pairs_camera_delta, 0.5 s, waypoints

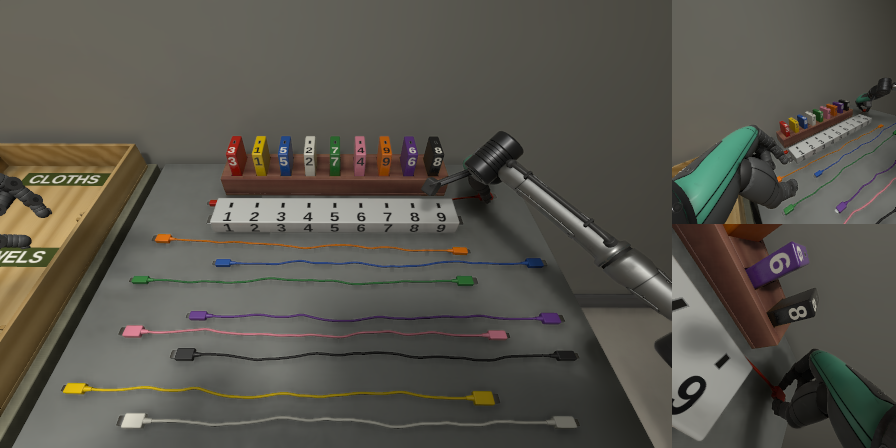R 318 -66 691, 50 55 67, -4 -76 65, 5, tips 15 33 125, 16 62 126, 7 44 65, -10 41 58, -21 40 53. L -365 0 379, 56 45 69, -19 89 -42, 13, tips 15 -27 125, 15 -66 126, 6 -44 75, -10 -40 66, -21 -39 60. Base. Head 0 44. Camera 520, 0 -65 -76

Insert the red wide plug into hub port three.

R: position x=-4 y=-1 z=-13 rotation rx=-0.1 ry=+0.0 rz=+0.0 grip=-5 thumb thumb_x=+1 thumb_y=+9 thumb_z=-3 index index_x=+1 index_y=-9 index_z=-3 middle middle_x=+0 middle_y=+0 middle_z=-1 ring ring_x=+0 ring_y=+2 ring_z=-1 little little_x=+0 little_y=+1 little_z=+0 | L: position x=+0 y=+0 z=+0 grip=-1 thumb thumb_x=+0 thumb_y=+0 thumb_z=+0 index index_x=+0 index_y=+0 index_z=+0 middle middle_x=+0 middle_y=+0 middle_z=+0 ring ring_x=+0 ring_y=+0 ring_z=+0 little little_x=-1 little_y=+0 little_z=+0 | base forward=+0 left=+0 turn_left=+0.0
